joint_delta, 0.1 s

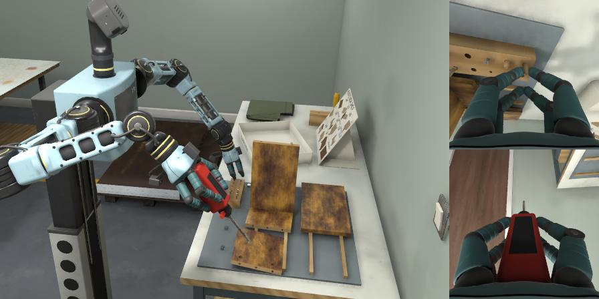R joints 92 106 -71 126 81 -64 -61, 462 -439 510, 74 -6 -67, 9 100 0, 35, tips 19 -26 129, 19 25 130, -19 25 130, -19 -25 130. L joints 48 76 -92 95 51 -34 -38, 425 434 74, 34 6 -94, -17 99 0, 4, tips 18 13 131, 19 -7 131, -19 -7 130, -19 6 130. Torso joints 866. Base. Camera 596 -1281 1044, -12 89 -44, 99 14 1

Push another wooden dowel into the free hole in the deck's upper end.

R501501501501501498500485t500530488i501454470m501456473r501545471 L529554520568537455467496t500497499i500505498m500504498r500496498 B500500500
